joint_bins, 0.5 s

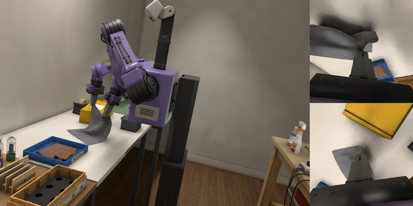R joints 106 48 72 119 -60 -98 -36, 445 -164 162, 9 -8 -99, -69 -72 0, 2. L joints 143 -12 60 118 -44 -60 166, 309 -42 154, 24 15 -96, -71 70 -7, 2. Torso joints 764. Base. Camera -146 1205 554, 15 -96 -22, -97 -19 17

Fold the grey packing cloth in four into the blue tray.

126 135 125 135 121 131 127 8 120 123 130 125 121 127 138 7 128 128 128 128
